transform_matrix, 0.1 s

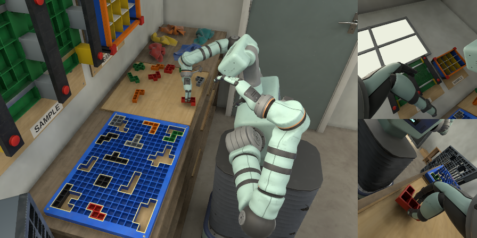R 432 -238 47, 0 0 -100, -25 97 0, 19, tips 13 23 104, 17 54 105, 3 55 105. L 197 264 475, 65 -48 -58, -63 7 -77, 81, tips 13 10 103, 18 -89 104, 3 -90 105. Base. Camera 155 967 954, 20 -73 -65, -96 -27 2
right matrix: -0.969 -0.247 0.002 0.432 -0.247 0.969 0.001 -0.238 -0.002 0.000 -1.000 0.047; gripper: 0.019; thumb: 0.013 0.023 0.104; index: 0.017 0.054 0.105; middle: 0.003 0.055 0.105
left matrix: -0.417 -0.630 0.655 0.197 -0.872 0.073 -0.485 0.264 0.258 -0.773 -0.580 0.475; gripper: 0.081; thumb: 0.013 0.010 0.103; index: 0.018 -0.089 0.104; middle: 0.003 -0.090 0.105
base: 0.000 0.000 0.000

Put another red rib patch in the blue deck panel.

right matrix: -0.977 -0.213 0.001 0.436 -0.213 0.977 0.001 -0.231 -0.001 0.000 -1.000 0.067; gripper: 0.005; thumb: 0.014 0.038 0.099; index: 0.017 0.044 0.101; middle: 0.004 0.050 0.103
